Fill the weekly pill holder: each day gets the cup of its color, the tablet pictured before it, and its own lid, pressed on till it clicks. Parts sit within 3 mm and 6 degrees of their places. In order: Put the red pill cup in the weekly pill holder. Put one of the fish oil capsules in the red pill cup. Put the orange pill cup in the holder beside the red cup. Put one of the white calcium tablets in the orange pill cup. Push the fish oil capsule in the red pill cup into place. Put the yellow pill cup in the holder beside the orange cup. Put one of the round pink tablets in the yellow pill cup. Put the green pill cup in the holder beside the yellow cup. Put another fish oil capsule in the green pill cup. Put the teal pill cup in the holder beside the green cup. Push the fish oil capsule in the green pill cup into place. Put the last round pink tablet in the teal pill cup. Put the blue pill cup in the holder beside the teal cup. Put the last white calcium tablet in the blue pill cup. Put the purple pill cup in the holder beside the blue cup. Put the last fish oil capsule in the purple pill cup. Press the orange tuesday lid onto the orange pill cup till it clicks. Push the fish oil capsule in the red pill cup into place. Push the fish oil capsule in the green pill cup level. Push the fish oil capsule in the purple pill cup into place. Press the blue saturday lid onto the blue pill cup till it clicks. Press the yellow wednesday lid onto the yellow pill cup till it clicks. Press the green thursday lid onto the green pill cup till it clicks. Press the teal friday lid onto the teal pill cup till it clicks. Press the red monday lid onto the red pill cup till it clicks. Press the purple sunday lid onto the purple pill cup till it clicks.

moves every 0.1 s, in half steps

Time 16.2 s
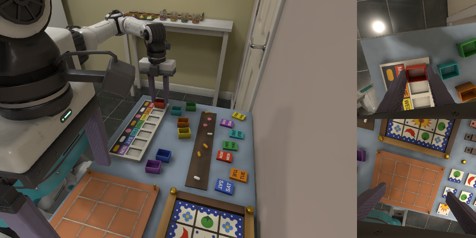C538 R469571290500600500486500401128e435529228 L487617424503600497597497475042e439557486

L500510498507500505500
L500506498
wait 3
L500500500500500500513
hold
hold
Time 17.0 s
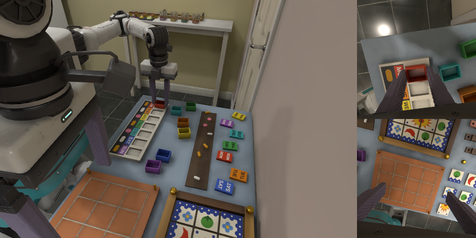C538 R469571290500600500486500401128e435529228 L487618424500600500597500475042e443557485

hold
hold
hold
hold
hold
L500488500
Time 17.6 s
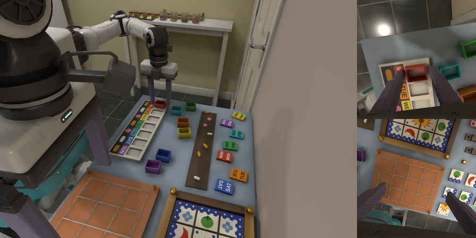C538 R469571290500600500486500401128e435529228 L487618424500600500597500475055e443557485

L502478500500502500500
L514478498500510500500
L531482495500520500464
L558488491500540500500e548492479
L585494487500558500500e564490470
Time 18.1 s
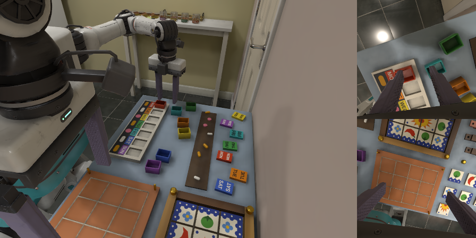C538 R469571290500600500486500401128e435529228 L497613423500600500588500453055e449556482

L598498485500566500500e571492463
L602500484500568498500
L604504484500568498500
L602510486500568498500
L593516487500562498500
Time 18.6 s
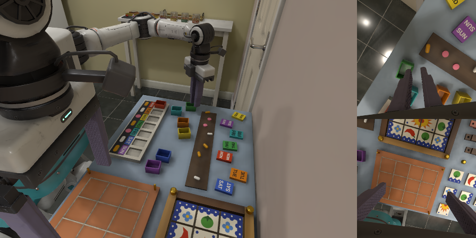C538 R469571290500600500486500401128e435530228 L524614418499600500542500409019e468555470

L579520488500552498500
L556520493500538498500
L535518495500522498500
L516512499501510496500
hold
